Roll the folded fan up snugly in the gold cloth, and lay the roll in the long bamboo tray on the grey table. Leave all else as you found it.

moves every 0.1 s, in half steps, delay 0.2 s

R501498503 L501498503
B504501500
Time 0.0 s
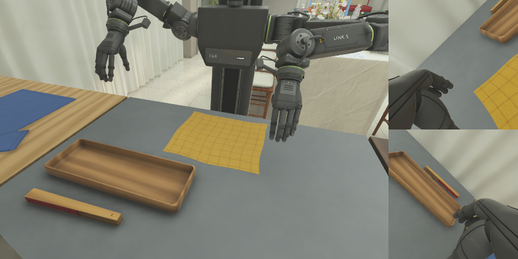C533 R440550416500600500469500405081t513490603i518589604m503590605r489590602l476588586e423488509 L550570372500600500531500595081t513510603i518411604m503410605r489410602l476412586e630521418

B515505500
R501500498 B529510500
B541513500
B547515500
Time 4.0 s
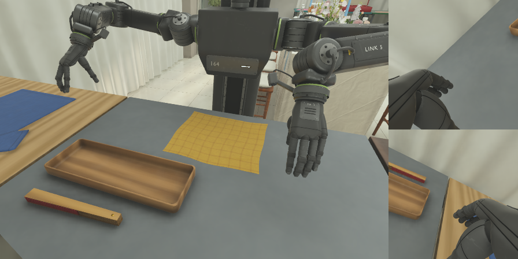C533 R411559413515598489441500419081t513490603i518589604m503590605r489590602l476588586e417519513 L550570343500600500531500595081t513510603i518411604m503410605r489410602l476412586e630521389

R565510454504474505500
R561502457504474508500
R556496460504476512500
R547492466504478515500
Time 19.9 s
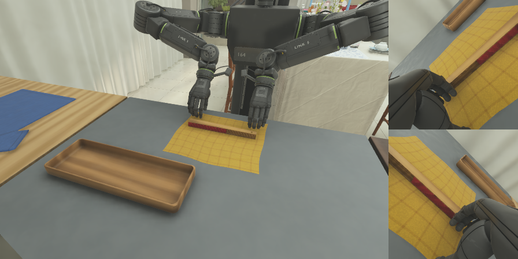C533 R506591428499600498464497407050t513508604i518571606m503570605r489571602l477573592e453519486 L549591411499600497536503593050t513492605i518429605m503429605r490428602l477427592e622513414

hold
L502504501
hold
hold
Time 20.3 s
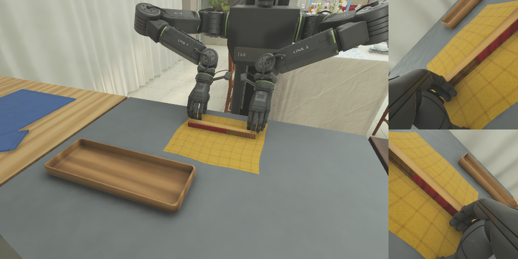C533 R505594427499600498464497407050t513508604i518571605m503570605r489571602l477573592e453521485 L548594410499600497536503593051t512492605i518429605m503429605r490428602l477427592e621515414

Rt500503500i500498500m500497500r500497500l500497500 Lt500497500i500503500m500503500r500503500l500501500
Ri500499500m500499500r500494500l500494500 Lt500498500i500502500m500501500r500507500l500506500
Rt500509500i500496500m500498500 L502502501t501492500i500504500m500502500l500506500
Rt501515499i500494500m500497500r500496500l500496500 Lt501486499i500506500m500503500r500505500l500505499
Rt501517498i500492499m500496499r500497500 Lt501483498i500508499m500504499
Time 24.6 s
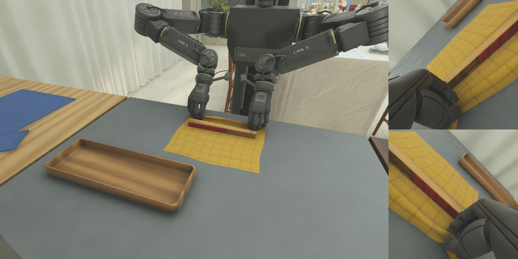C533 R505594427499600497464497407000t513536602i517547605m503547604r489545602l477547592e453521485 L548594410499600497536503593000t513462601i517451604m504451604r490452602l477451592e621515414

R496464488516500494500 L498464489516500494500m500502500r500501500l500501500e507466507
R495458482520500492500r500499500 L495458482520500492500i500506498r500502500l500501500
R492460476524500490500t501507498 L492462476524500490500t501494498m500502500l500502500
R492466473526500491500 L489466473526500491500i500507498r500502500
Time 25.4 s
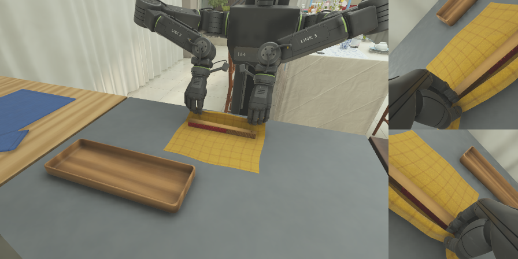C533 R503586422506599515464516408000t514537602i518548605m503545603r489543602l477545592e454514485 L546586405506599515536484592000t514461602i518451605m504453604r490456602l477454592e622508415

hold
Ri499491497l500499500
R497498491507500497500 L497498491507500497500
R489496473513500495500e515492481 L490496472516500494500
R484498456523500491500r500499500 L484498456523500491500
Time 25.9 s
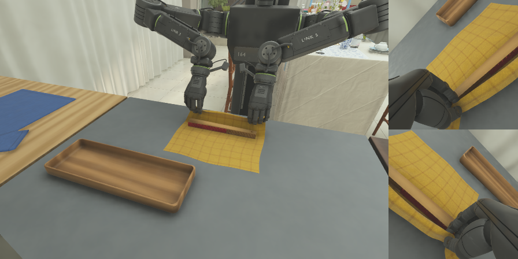C533 R503585422506599516464517408000t513537602i518548605m503544604r489542602l477544592e455514485 L546585405506599516536483592000t513462602i518451605m503454604r490456602l477455592e622508415

R479504445529500489500t501509497 L479504445529500489500
R480512443532500488500 L481512446531500490500
R483520450531500487500 L482520452531500490500
R487520462524500490500t501506497i500493497m501500500r500502500l500502500 L486520464524500492500t500495498i499506498m500499500r500499500l500499500e460534495
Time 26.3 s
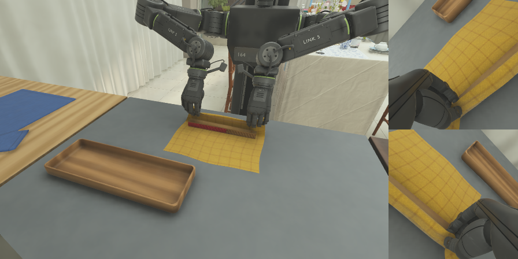C533 R501585417510596526465528411000t513537602i517548605m503544604r489542602l476543592e457513481 L544585400511596526535472590000t513462602i518451605m503454604r490456602l477455592e619510415

R493514478514500493500t500496500i500500499m500506501r500509501l498508501 L491514477515500496500t500505501i500499500m500494501r499492500l499493501
R495506489t499485502i500509500m500513501r500513500l499516501 Lt499516502i500491500m500488501r500487500l499488501
R499500497499500502500t499481502i500513500m500515501r500515500l501517500 L501500496500500500500t499520502i500488500m500487501r500485500l500486500
R507486497489500505500t500491502i500505501m500504501r501506500l501505499 L508484498491500503500t500510502i500496501m500497501r500495500l501495499
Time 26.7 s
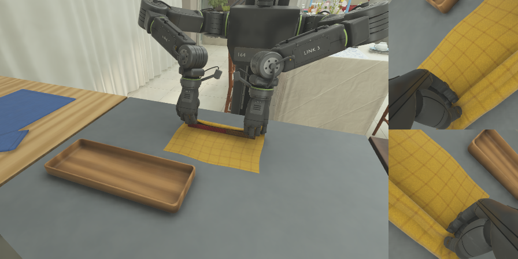C533 R499588410516590540467543416000t513537602i518548605m504546604r489544602l476545592e461516475 L541588393515590540533457584000t513462602i517451605m503453604r490455602l476453592e613516414

R518464498477498509500t500493500i500505500m500504500r501507500l502505499 L520462499480500508500t500508501i500495500m500496500r500494500l501494499
R537452496468496512500t500492500i500507500m500507500r500510500l501508499 L543442508471500511500t500509500i500492500m500492500r500491500l501490500
R561454495461492512500t500488500i500512500m500512500r500512500l501511500e509466501 L571434519465500513500t500512500i500488500m500488500r500488500
R582468493458488512500r500510500 L598440530465500513500i500491500l501492500
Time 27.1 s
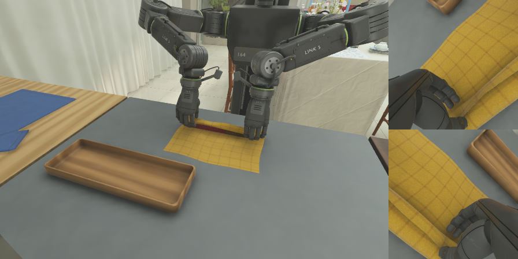C533 R499587409514592537467540414022t513522605i518557606m503557606r490556602l476558592e461515475 L542587392515592537533460585023t513478604i518443606m503443606r489443602l477442592e615514414

R598484491458484512500l500505500 L615452537468500512500l500496500e630456533
R595500492461484512500 L622462541471500511500e637470540
R583520496466486511500 L625466544471500511500e641484549
R559528499476490508500 L615470541474500509500
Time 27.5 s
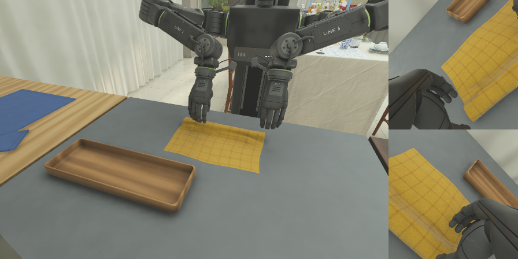C533 R509581407506599516469517406044t513511605i518568606m503568606r490569602l477569592e463511474 L555577395507598519535480591045t512489604i518432605m503432606r489431602l477431592e632506417

R533522501 L596474536478500507500
L569482527485500504500
L539490517
R501500503498500499500
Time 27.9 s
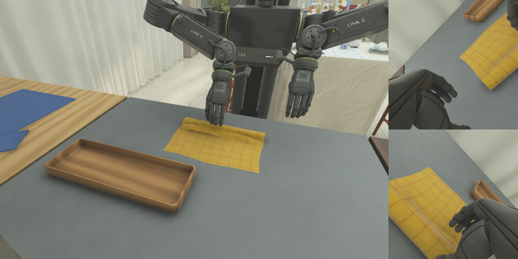C533 R520584405500600501475501403045t513510605i518568606m503568606r490569602l477570592e468512468 L573572400501600504536496593046t512490604i518431605m503431606r489431602l477430592e654504425

hold
L501498503500500500500
R499498502
hold
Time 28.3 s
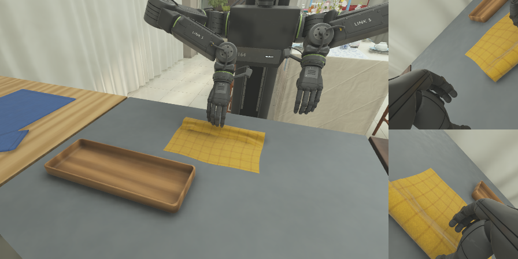C533 R521585405500600500475500403045t513510605i518568606m503568606r490569602l477570592e468513468 L578571402500600500536500593046t512490604i518431605m503431606r489431602l477430592e660505428

hold
hold
L499500502
R499498502
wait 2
R499522502t500503500i500497500m500497500r500497500l500498500
R499542502t500505500i500498500m500499500r500494500l500494500
R499546502t500510499i500496499m500497499r500494500
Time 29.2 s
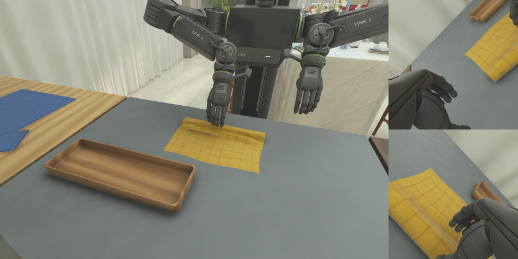C533 R521585405500600500475500403045t513510605i518568606m503568606r490569602l477570592e468513468 L578571402500600500536500593046t512490604i518431605m503431606r489431602l477430592e660506428

R500534500t500505500i500496500m500495500r500497500l500497500 L499498502
R499516502503500499500t500508500i500491500m500490500r500493500l500494500
R499506502509500497500t500509500i500488500m500488500r500489500l500489500
R499500502520500492500t500501500i500497500m500499500r500494500l500494500e508490496
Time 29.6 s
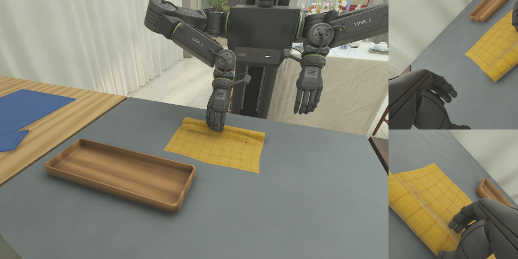C533 R521591405500600500475500403034t513518604i518565605m503565605r490564602l477565592e468517467 L578571402500600500536500593046t512490604i518431605m503431606r489431602l477430592e660506428

R501498503532500488500t500508498i500496499m500498499r500494500l500494500
R501496503540500484500t501514497i500492498m500497499r500496500l500496500
R501496503544500484500t501516496i500491498m500495499
R501496503546500483500
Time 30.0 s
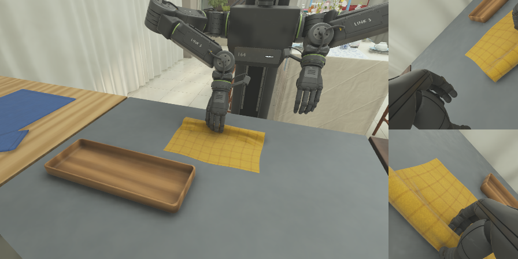C533 R521592405503600509476509403023t513522604i518558606m503558605r490555603l477557592e469516466 L578571402500600500536500593046t512490604i518431605m503431606r489431602l477430592e660505428

R502498504546500483500i499490498m500496499r500496499
R502498504544500481500
R502500504544500481500t501516495
R501502506547500481500i500490497m500496499l500499500e523528477
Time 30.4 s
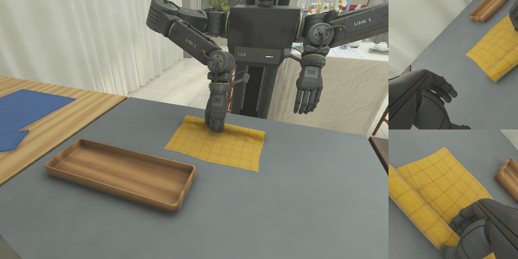C533 R521591406512594533477535409021t513523605i518558606m503556605r489554603l477553592e470516465 L578571402500600500536500593046t512490604i518431605m503431606r489431602l477430592e660505428

R499502504543500483500e530518474
R501500506524500490500t500512497i500492498m500497499r500498499l500501500
R502498504498500499500t499504499i500497499m500501500r500503499l500505500
R500494500477500509500t499498500i500501500m500503500r500505499l500508500
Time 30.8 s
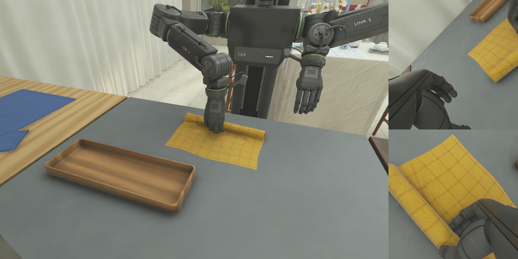C533 R521591407521581555482559421020t514523605i517557606m503555605r489553603l477552592e473520461 L578571402500600500536500593046t512490604i518431605m503431606r489431602l477430592e660505428

R496492495467500514500r500506500
R495492489464500514500t499494500i500504500m500505500r500506500l500506500
R494492484466500511500t499497500i500502500m500502500r500503500l500503500
R492494480471500511500t500495500i500505500m500505500r500505500l500505500
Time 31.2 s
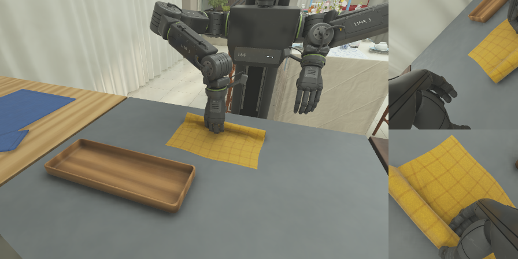C533 R521591407520584551481554418023t513522605i517558605m503557605r489557602l477559592e473518462 L578571402500600500536500593046t512490604i518431605m503431606r489431602l477430592e660506428

R490492476473500511500t500499500i500501500m500502500r500502500l500502500
R487494472473500511500t500495500i500505500m500506500r500505500l500506500
R487494472472500510500t500497500i500501500m500502500r500502500l500502500e504484501
R491484482468500512500t500492499i500506500m500506500r500506500l500506500e501476506
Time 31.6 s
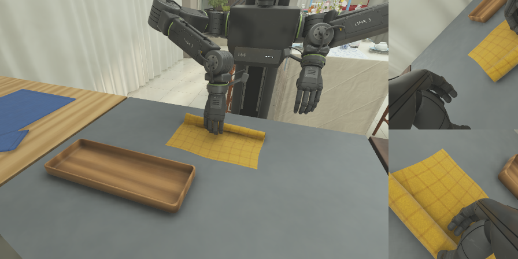C533 R520590403514592536478538410033t513517605i518562605m503562605r489562602l476564592e472515464 L578571402500600500536500593046t512490604i518431605m503431606r489431602l477430592e660506428

R498474499464500514500t500493499
R508476524461500515500t500496500
R516486544464500514500t500502500i500499500m500499500r500499500l501499500
R517510543472500510500t500504500
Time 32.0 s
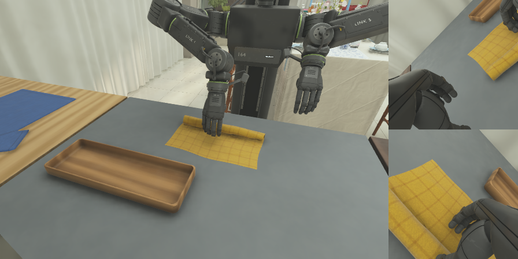C533 R518588399507598520476521405044t512510604i518567606m503567605r489567602l476569592e472512465 L578571402500600500536500593046t512490604i518431605m503431606r489431602l477430592e660505428

R513528528479498505500t500504500r500497500
R505532513488500504500t500508500i500493500m500493500r500493500l500494500
R501526506494500501500t500512500i500488500m500488500r500488500l500490500
R501514503503500499500t500511500i500487500m500488500r500488500l500490500
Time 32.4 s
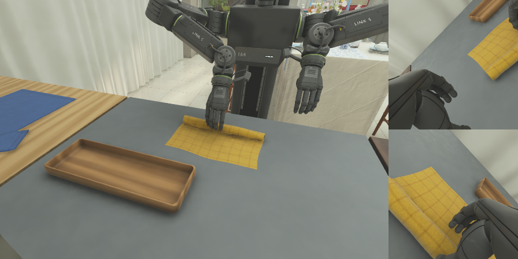C533 R520589404501600502475503403042t513512604i518566606m503566605r489566602l477568592e470510467 L578571402500600500536500593046t512490604i518431605m503431606r489431602l477430592e660505428

R501504503509500497500t500510500i500494500m500495500r500495500l500490500
R501498503520500492500t500503500i500495499m500495500r500496500l500496500e507490497
R499496504532500488500t500504500i500495499l500496499
R501496503540500484500t500505500
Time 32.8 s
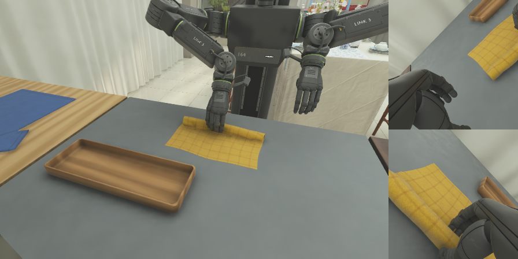C533 R520592405501600502475502403022t512521605i518556606m503555605r489554602l477557592e470513466 L578571402500600500536500593046t512490604i518431605m503431606r489431602l477430592e660505428

R501496503543500483500t501507499i500494499m500498499r500494500l500494500
R501496503544500481500t501514496i500491497m501496498r500494500
R501498503546500483500t502520494i499487496m501494497r500494500l500495500
R501498503546500483500
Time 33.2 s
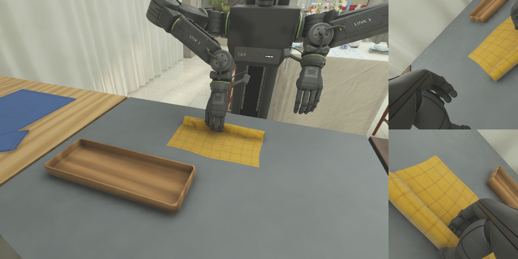C533 R520592405508597521476522405021t512521605i518555606m503554606r489552602l477553591e471511465 L578571402500600500536500593046t512490604i518431605m503431606r489431602l477430592e660505428

R502500504546500483500
R502502504546500483500e523530477
R504502505541500482500i500488497m500496499
R501500506522500489500t500515496i500491497m500498499r501499499l500502500
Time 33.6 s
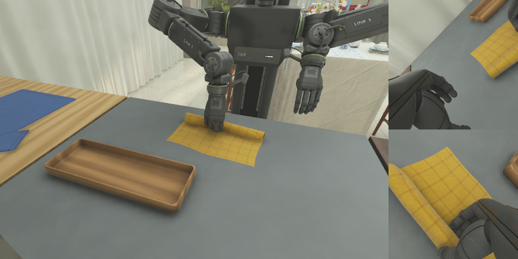C533 R521591406517588544479547414020t514521605i517555606m504552605r489549604l477548592e473515463 L578571402500600500536500593046t512490604i518431605m503431606r489431602l477430592e660505428

R502498504498500499500t499507498i500497499m500501500r501504499l500507500
R497494501477500509500t499500499i500502499m500506500r501509499l500511500
R496492495467500514500t499501499i500501499m500504500r500507499l500508500
R495492489465500513500t499496500i500505499m500507500r500509499l500509500
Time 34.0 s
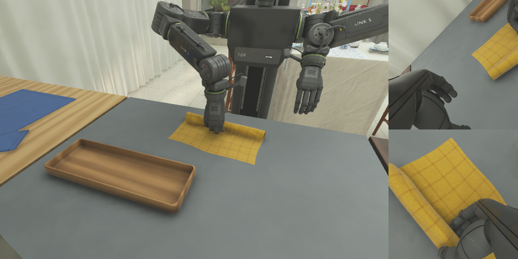C533 R521591407523579558483561423020t513521605i518555606m504553605r489550603l477550592e475518461 L578571402500600500536500593046t512490604i518431605m503431606r489431602l477430592e660506428

R495492487468500512500t499498500i500503500m500503500r500503500l500504500
R492492480471500511500t500494500i500507500m500506500r500506500l500507500
R490492476473500511500t500498500i500502500m500502500r500502500l500502500
R489494471473500511500t500494500i500505500m500505500r500506500l500506500
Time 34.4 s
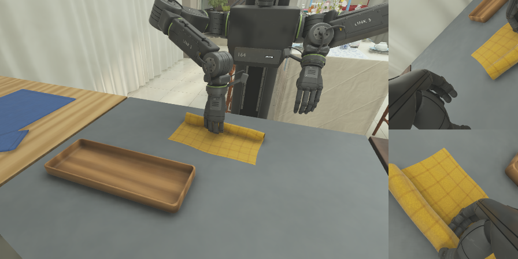C533 R521591405517589543479545413027t512520604i518560605m504560605r489560602l477561592e473514463 L578571402500600500536500593046t512490604i518431605m503431606r489431602l477430592e660506428

R489494471472500510500t500497500i500501500m500502500r500502500l500502500e506486499
R492484483468500512500t500493500i500506500m500506500r500506500l500506500
R498474499464500514500r500505500
R508476524461500515500r500504500
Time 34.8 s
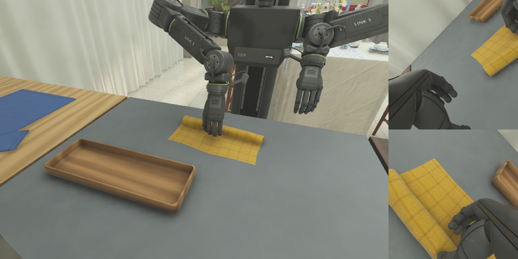C533 R519590400511595529477531408037t512515604i518564605m504564605r489564602l476566592e474512463 L578571402500600500536500593046t512490604i518431605m503431606r489431602l477430592e660506428

R516484544464500514500
R515492542474498509500
hold
hold
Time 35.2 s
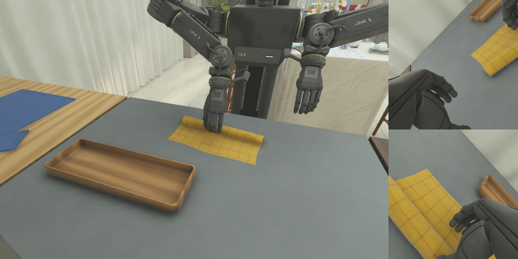C533 R519587401503600509475510404046t512510604i518568605m504568605r489569602l476570592e472507466 L578571402500600500536500593046t512490604i518431605m503431606r489431602l477430592e660505428

hold
hold
hold
R501516506497500501500t500503500i500499500r500497500l500498500
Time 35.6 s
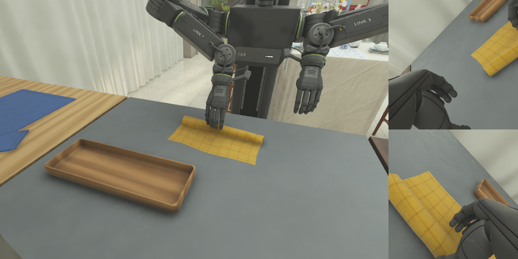C533 R520587404501600503476503403046t512510604i518568605m504568605r489569602l476570592e472507467 L578571402500600500536500593046t512490604i518431605m503431606r489431602l477430592e660505428

R504530508493500503500t501508500i500496500m500498500r500494500l500494500e505516489
R503534509493500503500t500506500i500495500m500495500r500495500l500495500e505520489
R501526506t500509500i500490500m500490500r500492500l501492500e503514492
R501514503501500498500t500511500i500488500m500488500r500488500l501488500e499508497
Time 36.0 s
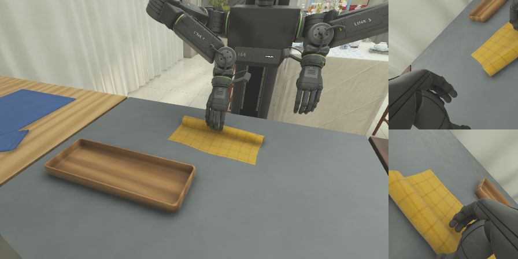C533 R520589404500600502476502403040t513514604i518566605m504568605r489565602l476566592e472508466 L578571402500600500536500593046t512490604i518431605m503431606r489431602l477430592e660505428

R499506502508500496500t500510500i500488500m500488500e505500496
R499500502520500492500t500504499i500498500m500499500r500495500l500496500
R499498504532500488500t501511497i500494498m500498499r500496500l500497500
R499498504541500486500t502517495i500491497m500496498r500496500l500497500
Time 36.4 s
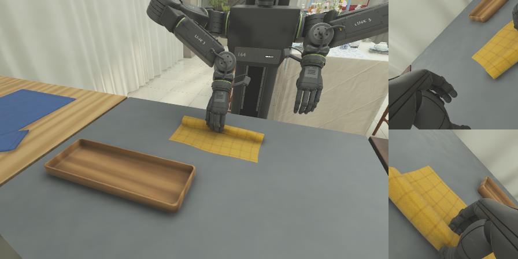C533 R520592405501600503476503403021t512522605i518557606m504555606r489554602l477555592e472509465 L578571402500600500536500593046t512490604i518431605m503431606r489431602l477430592e660505428

R501496503543500483500
R501496503546500483500
R502498504546500483500
R502498504547500481500i499491498
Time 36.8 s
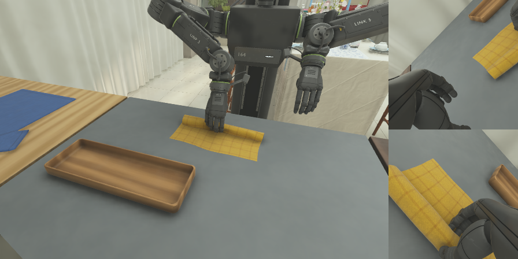C533 R520592406509597524477525406021t513522605i518557605m503555605r489553603l477552592e473508465 L578571402500600500536500593046t512490604i518431605m503431606r489431602l477430592e660505428

R502500504545500480500
R502502504545500480500
R502502504541500482500
R502500504523500491500t500513497i500493499m500498500r500499499l500502500e515518486
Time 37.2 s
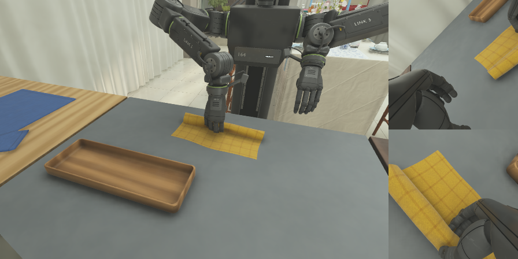C533 R521591407518586547480550416021t513522605i518557605m503554605r489552603l477552592e474513463 L578571402500600500536500593046t512490604i518431605m503431606r489431602l477430592e660505428

R502498504500500500500t500504499i500498500m500502500r500504499l500506500
R499494502479500510500t499499500i500501500m500503500r501506499l500508500
R495492497467500514500t499498500m500503500
R494492491464500514500t499495500i500504500m500505501r500506500l500506500
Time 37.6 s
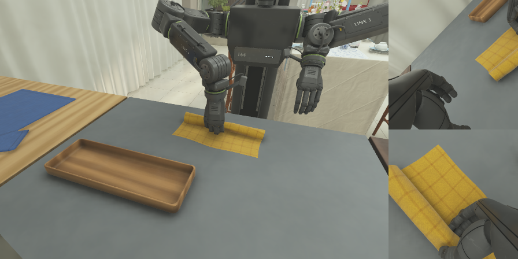C533 R521591407522579557483560422021t513522605i518557606m503555605r489554602l477555592e476517460 L578571402500600500536500593046t512490604i518431605m503431606r489431602l477430592e660505428

R493492486466500511500t500497500i500502500m500502501r500502500l500502500
R492492480471500511500t500495500i500505500m500505500r500505500l500505500
R491492474472500510500t500499500i500501500m500501500r500501500l500501500e506480502
R489494471473500511500t500495500i500505500m500506500r500506500l500506500
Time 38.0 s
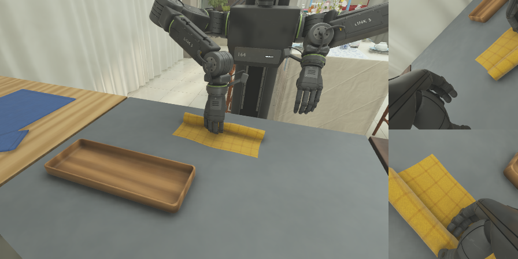C533 R520591405516590541479544412029t512518605i518560606m503560606r489560602l477561592e474512463 L578571402500600500536500593046t512490604i518431605m503431606r489431602l477430592e660505428

R487494472472500510500t500499500i500501500m500501500r500501500l500502500
R492484483468500512500t500493500i500506500m500507500r500507500l500507500e496490507
R498476499464500514500t500493500i500505500e485492514
R508476524461500515500
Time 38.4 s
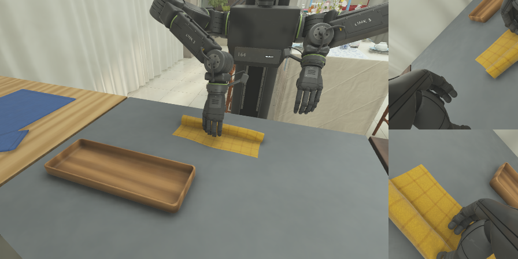C533 R518590400510596527477529407036t512515605i518564606m503564606r490564602l477566592e475509463 L578571402500600500536500593046t512490604i518431605m503431606r489431602l477430592e660505428

R516486544464500514500t500501500i500499500m500499500r500499500l500498500
R517508543472500510500
R511528529479500505500m500497500l500499500
R505532513488500504500t500508500i500493500m500493500r500493500l500495500
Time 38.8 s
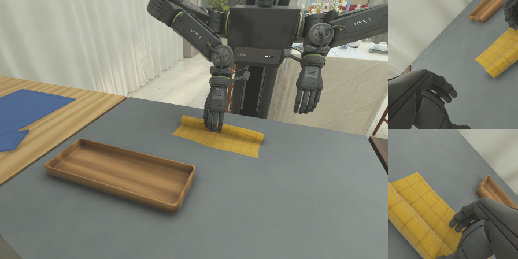C533 R519587402502600507475507403045t512510605i518567606m503568606r490568602l477569592e473507466 L578571402500600500536500593046t512490604i518431605m503431606r489431602l477430592e660505428

R501526506t500512500i500488500m500488500r500488500l500490500
R501512503501500498500t500512500i500487500m500487500r500488500l500490500
R499504502509500497500i500493500m500494500r500494500l500490500
R499500502522500493500t500505499i500495499m500495499r500495500l500495500
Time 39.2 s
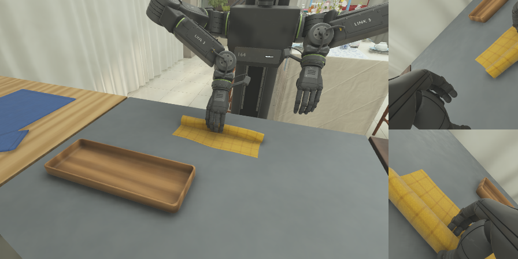C533 R520591404500600500475500403026t512519605i518558606m503558606r490559602l477561592e472510466 L578571402500600500536500593046t512490604i518431605m503431606r489431602l477430592e660505428

R498498503532500488500t500502499i500496499m500498499r500496500l500495500e509488497
R501498503540500484500t501508498i500492498m500496499r500492500l500493499
R502496504543500483500t501514496i500490497m500495498
R502496504546500483500t502519495i499489497m500494498
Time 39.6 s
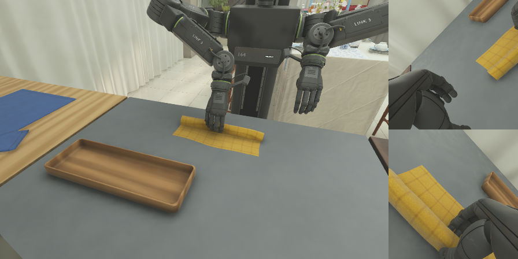C533 R520592405504599512475513404021t512520605i518555606m503554606r490552603l476554592e472509465 L578571402500600500536500593046t512490604i518431605m503431606r489431602l477430592e660505428

R502498504546500483500
R502500504547500481500
R502500504545500480500t500514497i500492498m500497499
R501500506544500481500t500510497i500493498m501498499r500496499l500499500
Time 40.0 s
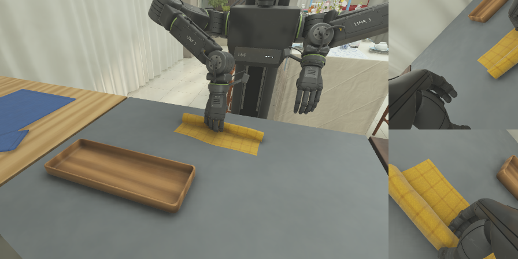C533 R521591406513592536478538410020t513520605i517554606m503552605r489550603l476548591e474510464 L578571402500600500536500593046t512490604i518431605m503431606r489431602l477430592e660506428

R501502506541500482500t500510497
R502500504523498491500t500509498i500495498m500499499r500499499l500502501e515518486
R502498504500500500500t500505499i500500499m500502500r501504499l500507501
R498494499477500509500t499501500i500504500m500506500r501509499l500510500
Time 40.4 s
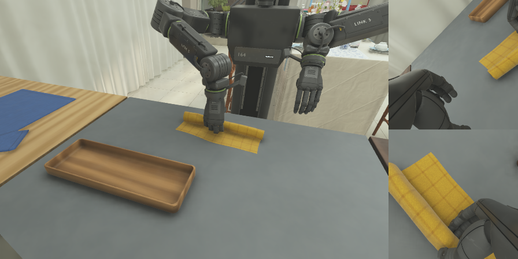C533 R521591407522579557483561422021t513520605i517554606m504552605r489549603l476548591e475516461 L578571402500600500536500593046t512490604i518431605m503431606r489431602l477430592e660505428

R496492495467500514500t499502500i500503500
R494490491464500514500t499497500i500506500m500507500r500509500l500509500
R495492487468500512500t500499500i500502500m500502500r500503500l501504500
R492492480471500511500t500494499i500505500m500505500r500506500l501507500
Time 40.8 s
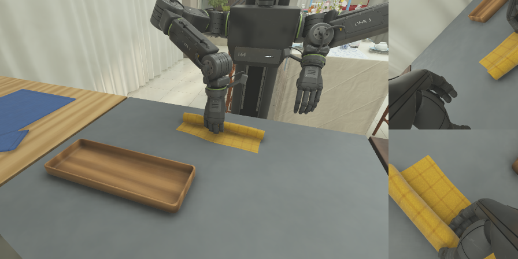C533 R521591406519585549480552417024t513521605i518557605m504557605r490557602l476557592e475514462 L578571402500600500536500593046t512490604i518431605m503431606r489431602l477430592e660505428

R490494476473500508500t500498500i500501500m500501500r500501500l501502500e503484502
R487494472473500508500t500494500i500506500m500506500r500506500l500506500e507484500
R487494472472500510500t500498500i500502500m500502500r500502500l500502500e504488501
R492484483468500512500t500494500i500507500m500507500r500507500l500506500e496490507
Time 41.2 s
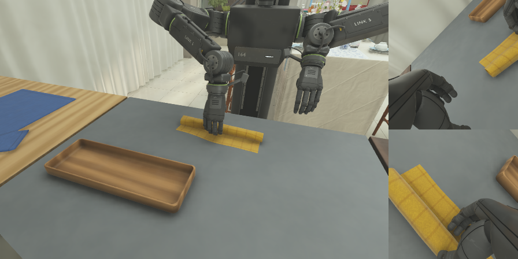C533 R519590402513593534478536410032t512517604i518561605m503561605r490562602l477563592e474511463 L578571402500600500536500593046t512490604i518431605m503431606r489431602l477430592e660505428

R498474499464500514500t500495500l500505500e485490514
R508476524463500516500t500496500i500504500e482488519
R515484542464500514500e482488519
R516492540474500509500
